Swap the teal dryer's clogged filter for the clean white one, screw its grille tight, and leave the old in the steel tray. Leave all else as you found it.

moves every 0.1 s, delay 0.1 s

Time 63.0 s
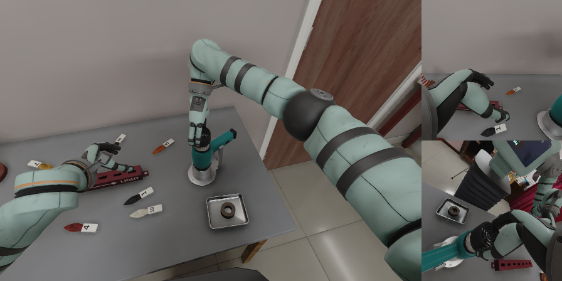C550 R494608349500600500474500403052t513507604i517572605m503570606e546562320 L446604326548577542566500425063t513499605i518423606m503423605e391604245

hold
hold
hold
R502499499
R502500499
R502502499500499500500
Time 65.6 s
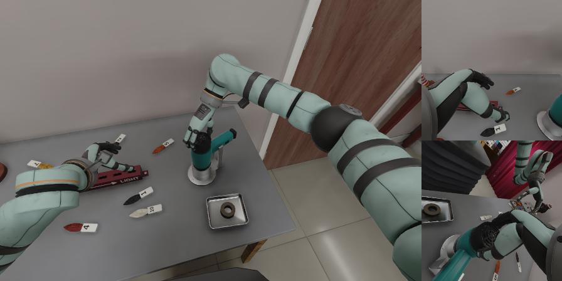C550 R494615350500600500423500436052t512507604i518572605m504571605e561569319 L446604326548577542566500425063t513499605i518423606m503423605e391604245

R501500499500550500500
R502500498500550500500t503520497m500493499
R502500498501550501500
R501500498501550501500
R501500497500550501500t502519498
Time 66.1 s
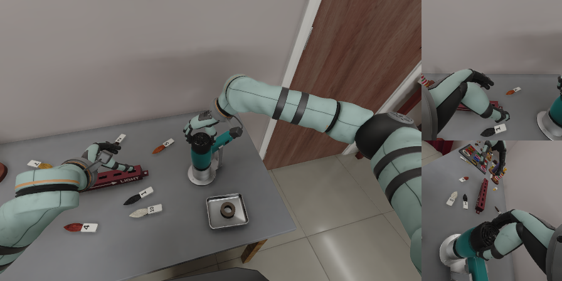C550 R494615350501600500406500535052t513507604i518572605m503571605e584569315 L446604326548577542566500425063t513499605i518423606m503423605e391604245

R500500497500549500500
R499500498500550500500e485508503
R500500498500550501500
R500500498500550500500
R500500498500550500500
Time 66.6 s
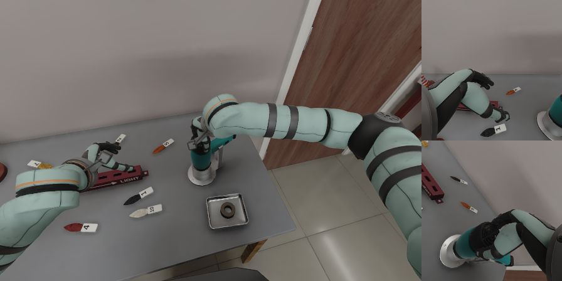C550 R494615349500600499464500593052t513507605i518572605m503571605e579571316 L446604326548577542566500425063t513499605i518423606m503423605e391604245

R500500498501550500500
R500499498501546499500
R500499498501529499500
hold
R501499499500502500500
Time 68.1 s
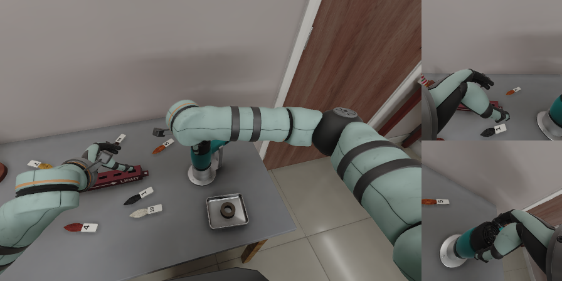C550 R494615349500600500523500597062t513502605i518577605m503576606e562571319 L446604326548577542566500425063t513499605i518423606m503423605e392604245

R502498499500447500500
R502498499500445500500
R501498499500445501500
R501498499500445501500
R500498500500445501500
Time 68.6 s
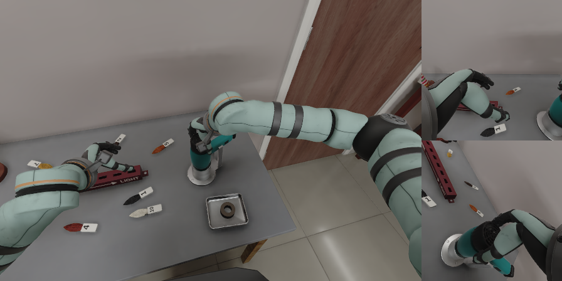C550 R494615348501600500423501564070t513498605i518580605m504580606e583570315 L446604326548577542566500425063t513499605i518423606m503423605e391604245

R500498501499445501500
R500498501499446501500
R500498500500446501500
R500498499500445501500
R499497498499445501500
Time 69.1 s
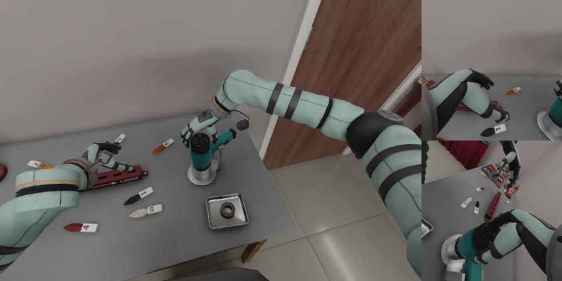C550 R494615349501600500403501477070t513498605i518580605m504580606e578570316 L446604326548577542566500425063t513499605i518423606m503423605e391604245

R499498498500445500500
R500498499501445500500
R500498499500445499500
R500498498500449499500
R501498498501468499500
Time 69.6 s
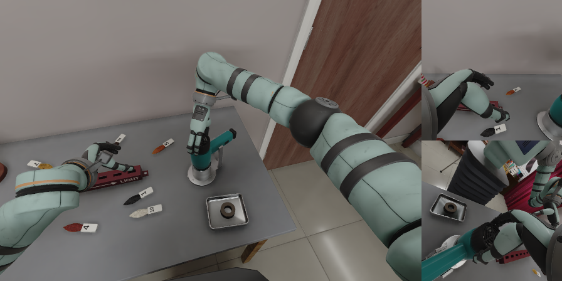C550 R494615349499600498479498402070t513498605i518580605m504580606e544564319 L446604326548577542566500425063t513499605i518423606m503423605e391604245

hold
R503498499501498499500
hold
hold
R500499499500501500500t500503500i500497500m500498500
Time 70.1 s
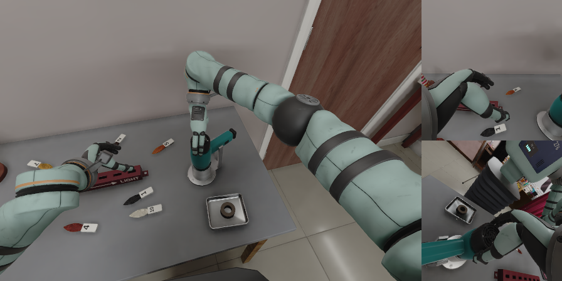C550 R494615349500600499490499401070t513498605i518580605m504580606e541563319 L446604326548577542566500425063t513499605i518423606m503423605e391604245

R500499498500503500500t500505500i500495500m500495500
R501499498501503500500i500495500
R502498499501503500500t500504500i500495500m500495500
R502498499500503500500t500504500i500495500m500495500
R502499498500503500500t500504500i500495500m500495500
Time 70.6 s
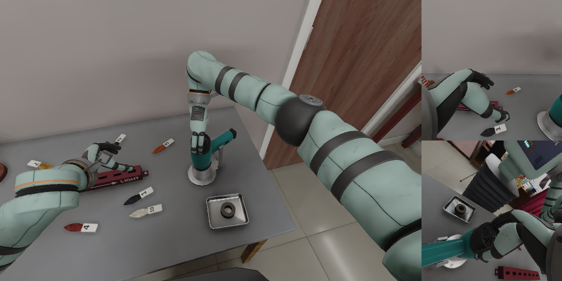C550 R494615349500600500485500401058t513503605i518574605m504574606e542564319 L446604326548577542566500425063t513499605i518423606m503423605e391604245

R501499498500506500500t500504500i500499500m500495500
R501498499500512500500t500501500m499500500
R501499499500528500500t500508500i500495500m500498499
R502499499500544500500t501516499i500490499m500496499
R502498499500552501500t501521498i499487499m500493499
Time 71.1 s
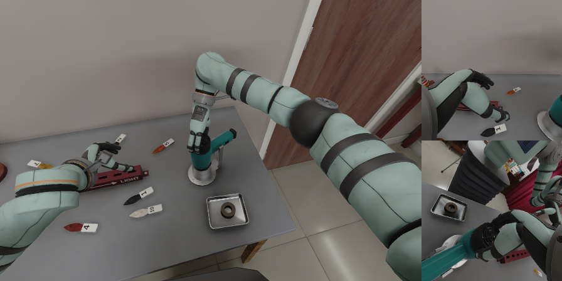C550 R494615349501600500445501416054t513506605i518571605m504572605e556568320 L446604326548577542566500425063t513499605i518423606m503423605e392604245

R502499499500554501500e554509494
R501499499500554501500t501521498i499486499m500492499
R501499499500553501500
R501499499500553501500t502520498
R501499498500553500500
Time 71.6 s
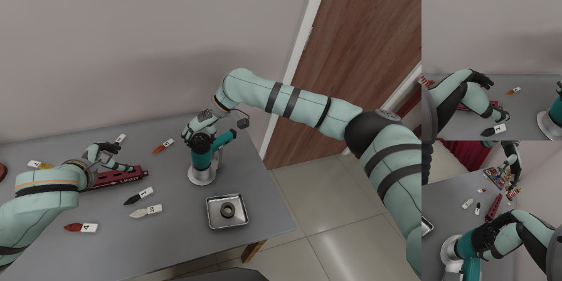C550 R494615349501600500400501493052t512507605i518571605m503571605e578569317 L446604326548577542566500425063t513499605i518423606m503423605e391604245

R500499498500553500500e513493497
R500499498500553500500
R500499499500554500500
R500499499501554500500
R501499499501554499500
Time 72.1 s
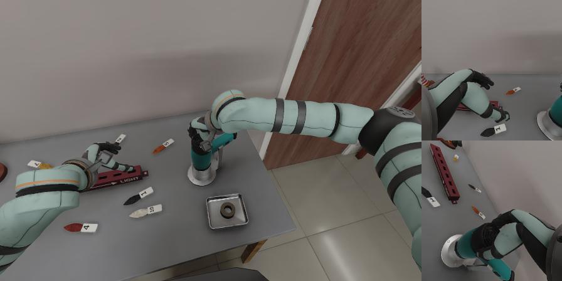C550 R494615349500600499441501581052t513507605i518571605m503571605e582567316 L446604326548577542566500425063t513499605i518423606m503423605e391604245

R500499499501554499500
R500499499501554499500
R500499499501550499500
R500498499501531499500
hold
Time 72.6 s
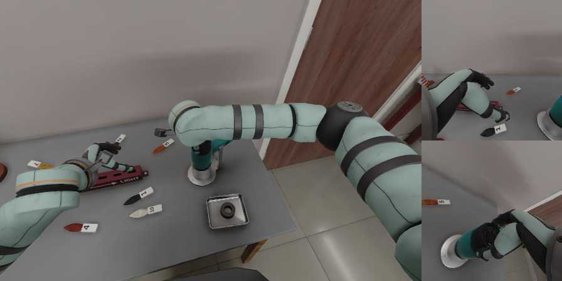C550 R494616349499600500532500595052t513507605i518571605m503571605e563568320 L446604326548577542566500425063t513499605i518423606m503423605e392604245

hold
R502498498500500499500
hold
hold
R500499499500499500500t501515499i500489499m500494499
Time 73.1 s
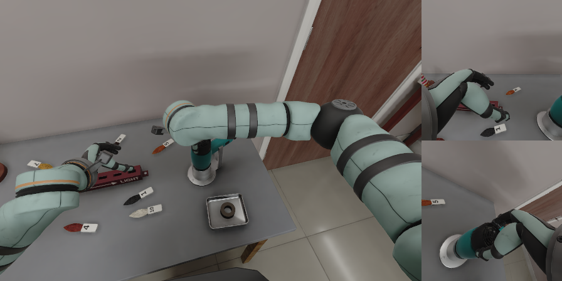C550 R494616349500600500536500593052t513507605i518571605m503571605e560567320 L446604326548577542566500425063t513499605i518423606m503423605e391604245

R501499499500498500500t500505500i500496500m500498500
R501498498500498500500t500499500i500501500m500501500
R501498498500497500500t499499500i500501500
R501499499500497500500t499498500i500502500m500502500
R501499499500494500500t499498500i500502500m500502500
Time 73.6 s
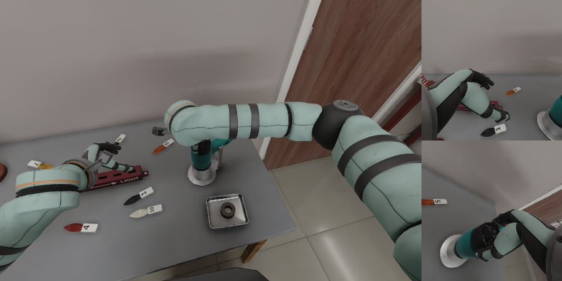C550 R494616349500600500531500595057t514505605i518574605m503573605e561567320 L446604326548577542566500425063t513499605i518423606m503423605e391604245

R501498498500475500500t499494500i500505500m500506500
R501498499500456500500i500507500m500507500e537507494
R502499499500447501500i500505500m500505500
R502499499500445501500i500502500
R501498500500445501500
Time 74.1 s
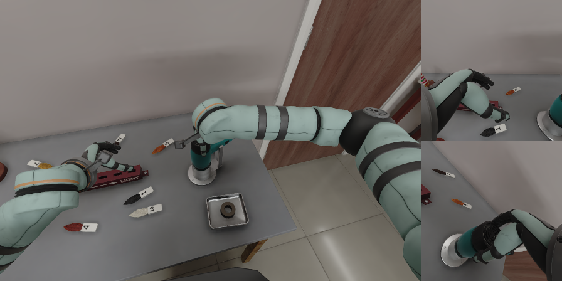C550 R494616348501600499465501594069t513499605i518581605m503580605e574569317 L446604326548577542566500425063t513499605i518423606m503423605e391604245

R500498500500445501500
R501498500500445501500
R501497500500446501500
R500497500499446501500
R499498500499445501500
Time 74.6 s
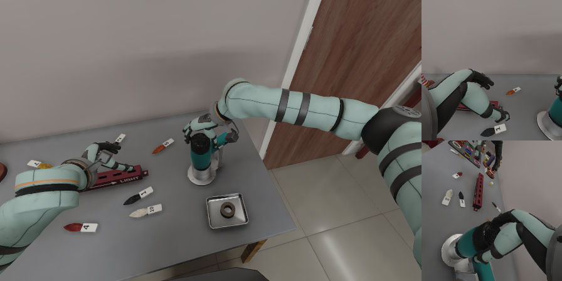C550 R494615349501600500402501518069t513499605i518580605m503580605e584566315 L446604326548577542566500425063t513499605i518423606m503423605e391604245

R499498500500445501500
R500498499500445501500
R500498498500445500500
R499498498500445500500
R500498499501445499500
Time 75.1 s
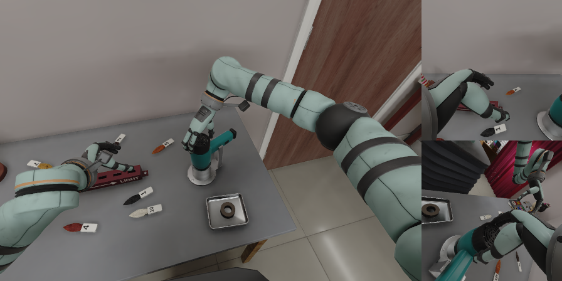C550 R494615349499600499436499424069t513499605i518580605m503580605e563568319 L446604326548577542566500425063t513499605i518423606m503423605e391604245

R501498499501449499500
R501497499501469499500
R501498499501489499500
hold
hold
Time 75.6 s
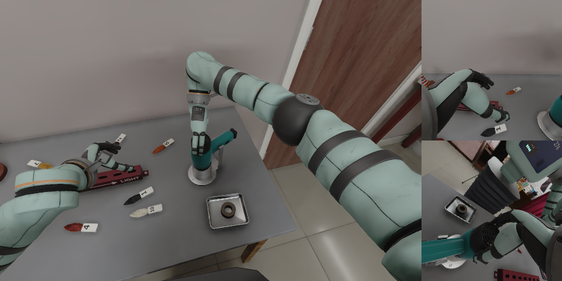C550 R494615349499600499490499401069t513499605i518580605m503580605e541563319 L447604326548577542566500425063t513499605i518423606m503423605e392604245

hold
R501498498
Rt500504500i500495500m500495500
R501498498500502500500
R501498499500503500500t500504500i500495500m500495500
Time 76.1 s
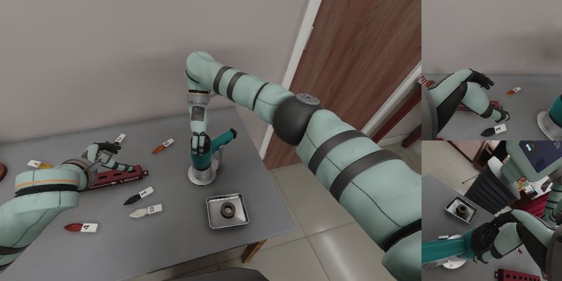C550 R494615349500600499488499401063t513501605i518577605m503577605e541563319 L446604326548577542566500425063t513499605i518423606m503423605e392604245

R502499499500503500500t500504500i500495500m500495500
R502499499500503500500t500504500i500495500m500495500
Rt500504500i500495500m500495500
R501498498501504500500t500499500i500499500m500495500
R501498498501508500500t500503500i500498500m500499500
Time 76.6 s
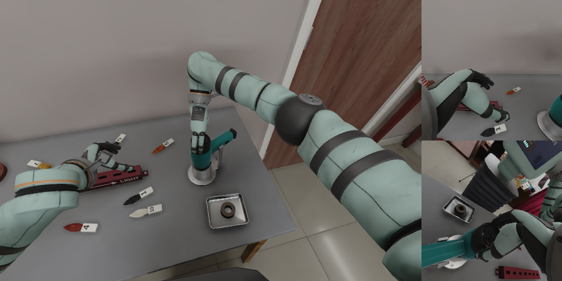C550 R494615349500600499484499401055t513504605i518572605m503572606e542564319 L446604326548577542566500425063t513499605i518423606m503423605e391604245

R501499498500520500500t501511500i499493500m500497499
R501499499500538500500t501520499i499489499m500496499
R502498499500549501500t501521498i499488499m500494499e553509500
R502499499500553501500t501521498i500487499m500493499
R502499499500554501500
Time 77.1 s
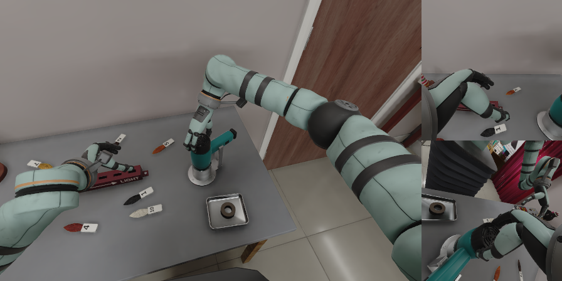C550 R494616349501600500422501437052t512506605i518571605m503571605e565568319 L446604326548577542566500425063t513499605i518423606m503423605e391604245

R501499499500554501500
R501499499500553501500
R501499499500553500500
R501499498500553500500
R501499497500553500500
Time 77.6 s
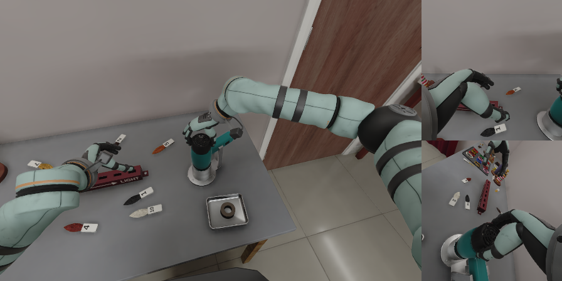C550 R494616349501600500403501523052t512506605i518571605m503571605e582566316 L446604326548577542566500425063t513499605i518423606m503423605e391604245

R500499498500553501500
R500499499501554500500
R500499499501554500500
R500499499501554500500
R500499499500554499500
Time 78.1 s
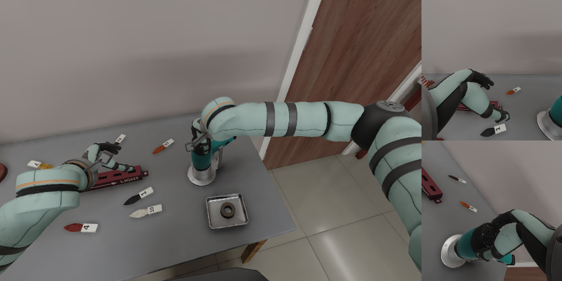C550 R494616349499600500478500598052t512506605i518571605m503571605e575566318 L446604326548577542566500425063t513499605i518423606m503423605e391605245

R500499499500554499500t503519498
R500499498501542499500
R500498498501520498500
hold
hold
